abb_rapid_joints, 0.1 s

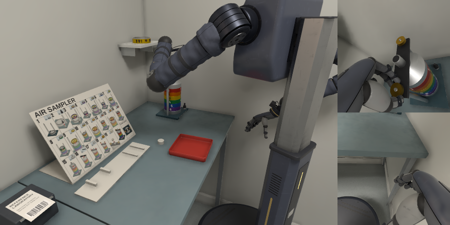R joints -57 25 -7 115 25 -18 15, 150 -201 -13, -7 37 -93, 100 -3 -8, 96, tips 15 -12 123, 21 106 124, 4 106 125, -13 107 122, -28 104 102. L joints 46 22 -42 94 41 -78 10, 593 71 257, -1 0 -100, -82 57 1, 24, tips 15 -27 125, 25 -65 126, 6 -65 126, -10 -40 66, -22 -39 60. Torso joints 845. Camera -404 827 572, 73 -56 -40, -61 -79 -1
T_ROB_R: MoveAbsJ [-57.1,24.8,-6.5,114.8,25.4,-18.0,15.0], vmax, fine, tool0;
T_ROB_R: g_MoveTo 96.0;
T_ROB_R: Set_thumb [14.9,-12.1,123.1];
T_ROB_R: Set_index [21.1,105.7,124.2];
T_ROB_R: Set_middle [4.0,106.4,125.3];
T_ROB_R: Set_ring [-12.5,106.7,121.6];
T_ROB_R: Set_little [-28.2,104.4,102.2];
T_ROB_L: MoveAbsJ [45.9,22.2,-42.4,94.5,41.4,-77.7,10.2], vmax, fine, tool0;
T_ROB_L: g_MoveTo 23.6;
T_ROB_L: Set_thumb [15.3,-26.6,125.3];
T_ROB_L: Set_index [24.5,-65.0,125.9];
T_ROB_L: Set_middle [6.4,-65.3,126.4];
T_ROB_L: Set_ring [-9.8,-40.4,65.7];
T_ROB_L: Set_little [-21.6,-39.3,59.7];
Set_torso [845.0];

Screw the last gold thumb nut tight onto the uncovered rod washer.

T_ROB_R: Set_thumb [14.9,-12.0,123.1];
T_ROB_R: Set_index [21.1,105.6,124.3];
T_ROB_R: Set_middle [3.9,106.3,125.3];
T_ROB_R: Set_ring [-12.6,106.7,121.6];
T_ROB_L: MoveAbsJ [45.9,22.2,-42.4,94.4,41.4,-77.7,10.1], vmax, fine, tool0;
T_ROB_L: g_MoveTo 6.3;
T_ROB_L: Set_thumb [18.3,-59.6,110.3];
T_ROB_L: Set_index [21.5,-52.0,119.9];
T_ROB_L: Set_middle [5.4,-51.3,118.4];
T_ROB_L: Set_ring [-9.8,-40.4,62.7];
T_ROB_L: Set_little [-20.6,-39.3,57.7];
